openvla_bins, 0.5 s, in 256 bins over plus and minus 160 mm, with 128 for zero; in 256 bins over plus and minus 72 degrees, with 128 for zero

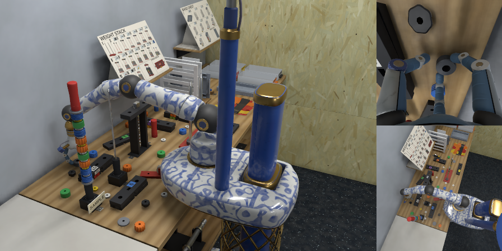R -510 169 1686, 0 88 47, -55 -39 73, 45, tips 0 -29 147, 27 17 148, -26 16 148. Base. Camera 955, 0 -89 -46

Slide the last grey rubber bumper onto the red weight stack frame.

128 128 128 128 128 128 51 128 128 128 127 126 127 129 126 127 128 128 128
